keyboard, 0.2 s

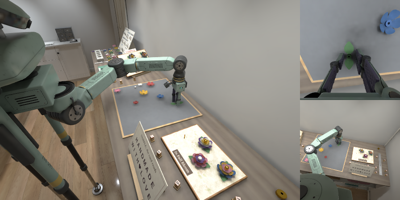R 149 520 703, 0 100 0, -18 0 98, 33. Base. Camera 1406, -2 58 81, 100 4 0

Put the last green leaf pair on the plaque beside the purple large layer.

> x16
